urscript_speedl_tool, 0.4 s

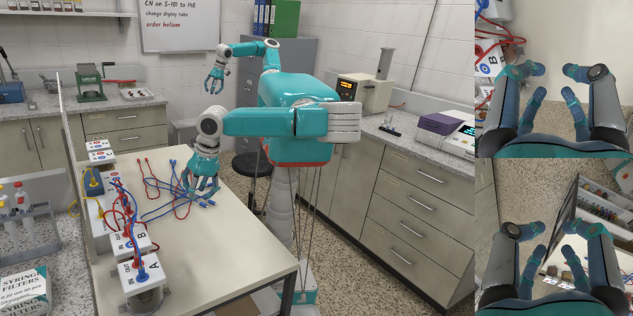R -122 404 1641, -29 96 -3, 9 0 -100, 34, tips 0 -24 124, 24 0 123, 0 24 123, -24 0 123. L -91 455 708, -20 98 5, 34 2 94, 34, tips 0 24 123, 24 0 123, 0 -23 123, -23 0 123. Base. Camera 649, 2 44 90, 100 -4 0

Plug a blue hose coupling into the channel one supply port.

speedl(in_tool([0.000, 0.000, 0.000, 0.00, 0.00, 0.00]), a=5) # right
rq_move(186) # right
set_thumb([0.000, 0.000, 0.000]) # right
set_index([0.000, 0.000, 0.000]) # right
set_middle([0.000, 0.000, 0.000]) # right
set_ring([0.000, 0.000, 0.000]) # right
speedl(in_tool([0.084, 0.260, 0.064, -0.51, -0.49, -0.30]), a=5) # left
rq_move(187) # left
set_thumb([0.000, 0.000, 0.000]) # left
set_index([0.000, 0.000, 0.000]) # left
set_middle([0.000, 0.000, 0.000]) # left
set_ring([0.000, 0.000, 0.000]) # left
set_base([0.000, 0.000, 0.000])
